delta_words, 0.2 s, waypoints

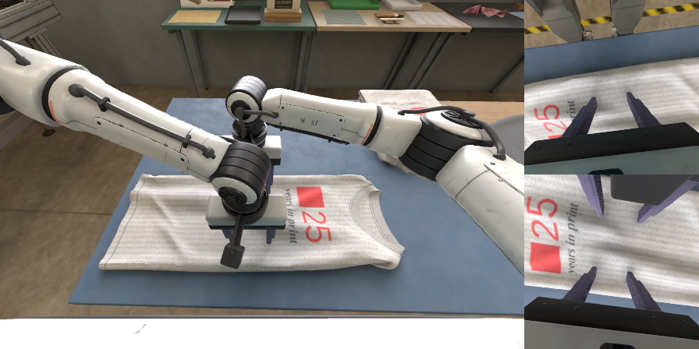R -25 456 298, 0 100 -5, -100 0 0, 71. L -26 456 166, 0 100 5, -100 0 0, 71. Base. Head 0 53. Camera 483, 0 80 61, 100 0 0

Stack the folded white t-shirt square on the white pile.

R down 2 L down 2 B500500500
